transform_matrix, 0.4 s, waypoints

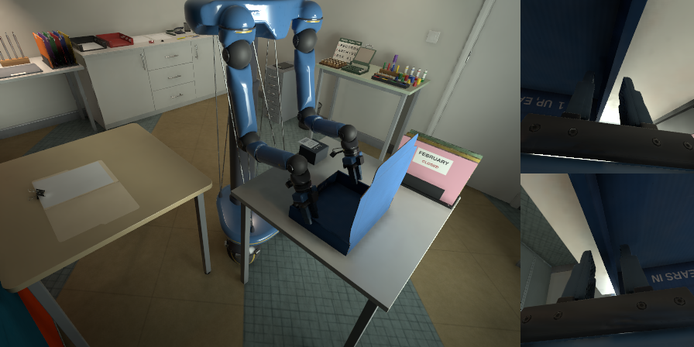R 585 -279 68, 45 1 -89, -1 100 0, 34. L 579 73 70, 45 0 -90, -1 100 0, 34. Base. Camera 965 -985 856, -55 58 -60, 70 71 5
right matrix: -0.891 -0.014 0.453 0.585 -0.012 1.000 0.007 -0.279 -0.453 0.001 -0.891 0.068; gripper: 0.034
left matrix: -0.895 -0.013 0.446 0.579 -0.013 1.000 0.003 0.073 -0.446 -0.003 -0.895 0.070; gripper: 0.034
base: 0.000 0.000 0.000

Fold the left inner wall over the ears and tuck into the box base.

right matrix: -0.955 -0.014 0.297 0.594 -0.023 0.999 -0.028 -0.278 -0.297 -0.033 -0.954 0.087; gripper: 0.010
left matrix: -0.956 -0.012 0.293 0.589 -0.002 0.999 0.035 0.072 -0.293 0.033 -0.956 0.088; gripper: 0.010
